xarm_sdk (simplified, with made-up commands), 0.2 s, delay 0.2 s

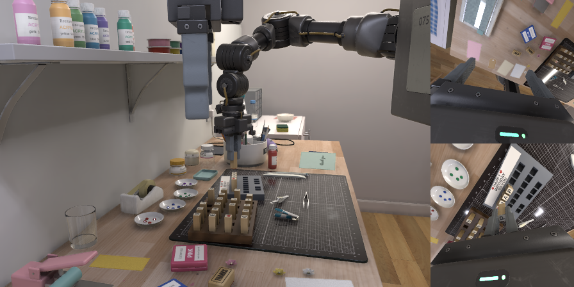R 503 -351 841, 0 1 -100, -76 -65 -1, 14. L 559 298 1071, 0 0 -100, 0 -100 0, 110. Base. Camera 537 675 1106, 2 -98 -22, -100 -2 -2
right.set_servo_cartesian([503.1, -351.4, 841.2, -179.7, 0.2, -49.5])
right.set_gripper_position(108)
left.set_servo_cartesian([558.6, 298.0, 1070.7, 179.9, 0.0, 0.0])
left.set_gripper_position(850)
base.move(0.0, 0.0, 0.0)

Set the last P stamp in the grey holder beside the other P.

right.set_servo_cartesian([499.6, -405.9, 832.7, -179.8, 0.1, -89.2])
right.set_gripper_position(77)
left.set_servo_cartesian([558.6, 298.2, 1070.9, 180.0, 0.0, 0.0])
